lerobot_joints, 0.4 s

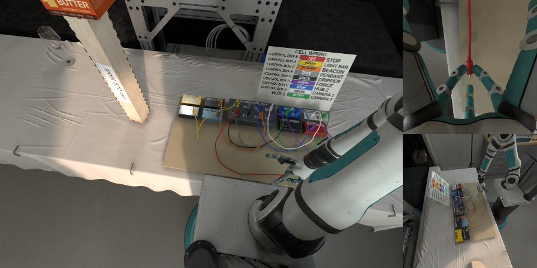R joints 37 25 143 13 21 3, 283 -142 74, -8 16 -98, 61 -77 -17, 114, tips 0 -118 127, 112 -37 129, 8 8 148, -39 53 151, -11 -6 149. Torso joints 662. Base. Camera 5 195 870, 46 8 -88, 17 -99 0
{"j1.pos": 36.7, "j2.pos": 25.5, "j3.pos": 143.4, "j4.pos": 12.7, "j5.pos": 20.7, "j6.pos": 3.0, "grip.pos": 72, "thumb_x.pos": 0.0, "thumb_y.pos": -118.3, "thumb_z.pos": 126.9, "index_x.pos": 111.8, "index_y.pos": -36.6, "index_z.pos": 129.0, "middle_x.pos": 8.1, "middle_y.pos": 7.8, "middle_z.pos": 147.7, "ring_x.pos": -38.7, "ring_y.pos": 53.4, "ring_z.pos": 151.1, "little_x.pos": -11.2, "little_y.pos": -6.2, "little_z.pos": 148.6, "t1.pos": 662.5, "forward.pos": 0.0, "left.pos": 0.0, "turn_left.pos": 0.0}

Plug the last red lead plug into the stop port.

{"j1.pos": 25.4, "j2.pos": 14.8, "j3.pos": 139.2, "j4.pos": 10.6, "j5.pos": 34.8, "j6.pos": 14.7, "grip.pos": 63, "thumb_x.pos": 0.0, "thumb_y.pos": -118.3, "thumb_z.pos": 126.6, "index_x.pos": 111.6, "index_y.pos": -36.5, "index_z.pos": 129.2, "middle_x.pos": -2.1, "middle_y.pos": -1.9, "middle_z.pos": 139.8, "ring_x.pos": -38.4, "ring_y.pos": 53.1, "ring_z.pos": 151.1, "little_x.pos": 0.4, "little_y.pos": 0.4, "little_z.pos": 141.8, "t1.pos": 662.5, "forward.pos": 0.0, "left.pos": -0.1, "turn_left.pos": 0.0}
